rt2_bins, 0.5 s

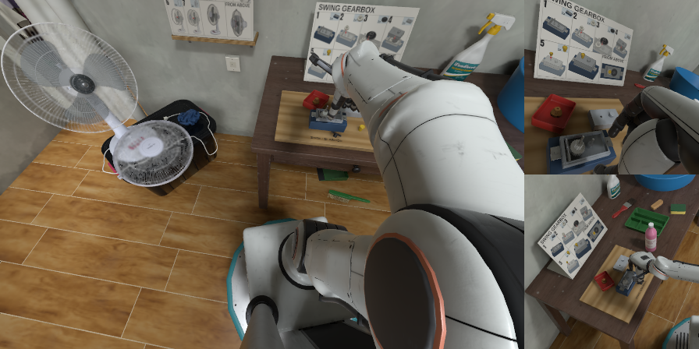R 493 -205 849, 21 0 -98, 53 -84 11, 31, tips 21 30 177, 22 102 178, 9 62 105, -14 57 93, -31 55 85. Camera 7 146 1307, 50 -8 -86, -15 -99 0

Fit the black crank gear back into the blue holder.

0 117 129 123 139 112 63 213 128 128 128 128 127 128 128 128 129 128 128 129 129 128 128
